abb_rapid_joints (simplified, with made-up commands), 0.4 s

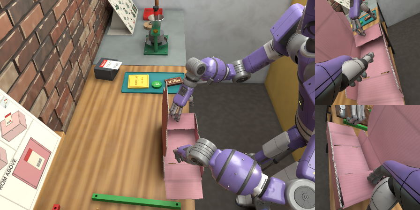R joints 51 19 -26 103 39 -91 -13, 490 -88 871, -10 -11 -99, 66 73 -15, 93, tips 15 -8 124, 21 101 125, 4 100 126, -12 102 122. L joints 59 52 -40 99 78 -71 -37, 480 218 876, -3 9 -100, -41 91 10, 0, tips 64 -95 80, 23 -81 105, 4 -84 111, -14 -78 106. Torso joints 452. Base. Camera 566 803 1752, 4 -73 -69, -100 -5 -1
T_ROB_R: MoveAbsJ [51.3,19.4,-26.0,103.1,39.1,-90.6,-13.3], v10, fine, tool0;
T_ROB_R: g_MoveTo 93.2;
T_ROB_R: Set_thumb [14.5,-7.5,124.2];
T_ROB_R: Set_index [21.0,101.1,125.4];
T_ROB_R: Set_middle [4.0,100.3,125.8];
T_ROB_R: Set_ring [-12.5,101.8,121.6];
T_ROB_L: MoveAbsJ [59.1,51.7,-39.6,98.6,78.2,-70.7,-37.2], v10, fine, tool0;
T_ROB_L: g_MoveTo 0.0;
T_ROB_L: Set_thumb [64.5,-95.4,79.6];
T_ROB_L: Set_index [23.4,-80.6,104.5];
T_ROB_L: Set_middle [4.4,-84.3,110.8];
T_ROB_L: Set_ring [-13.5,-78.3,105.8];
Set_torso [452.2];
Set_base [0.0,0.0,0.0];

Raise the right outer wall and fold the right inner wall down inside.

T_ROB_R: MoveAbsJ [51.4,19.4,-26.1,102.7,39.0,-90.7,-13.4], v10, fine, tool0;
T_ROB_R: g_MoveTo 94.0;
T_ROB_R: Set_thumb [15.3,-8.0,124.3];
T_ROB_R: Set_index [21.1,101.0,125.4];
T_ROB_R: Set_middle [3.5,101.6,126.0];
T_ROB_R: Set_ring [-12.5,101.8,121.7];
T_ROB_L: MoveAbsJ [60.5,46.1,-43.1,87.8,78.1,-71.8,-49.9], v150, fine, tool0;
T_ROB_L: Set_thumb [64.7,-95.6,79.7];
T_ROB_L: Set_index [23.6,-80.0,104.7];
T_ROB_L: Set_middle [4.4,-84.2,110.8];
T_ROB_L: Set_ring [-13.6,-78.2,105.8];
